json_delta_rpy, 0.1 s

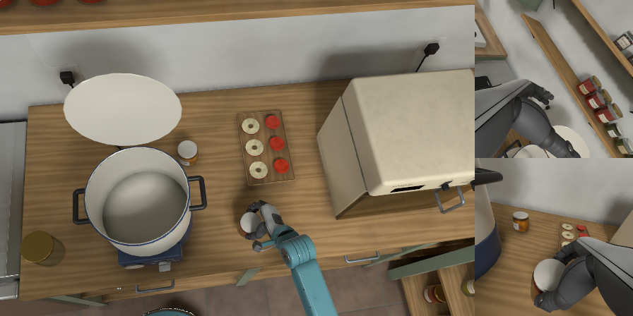R 390 -337 97, 7 48 -87, 96 -26 -6, 58, tips 15 9 124, 21 82 125, 4 82 125. L 378 178 706, 69 -69 -20, -58 -70 42, 96, tips 15 12 123, 21 -106 124, 4 -106 125. Camera 141 -176 1240, 37 -12 -92, -14 -99 8

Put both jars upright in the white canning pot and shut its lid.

{"right": {"position": {"x": 0.3, "y": 2.8, "z": 19.9}, "rotation": {"roll": 0.2, "pitch": 0.0, "yaw": 1.2}, "grip": 0.45}}
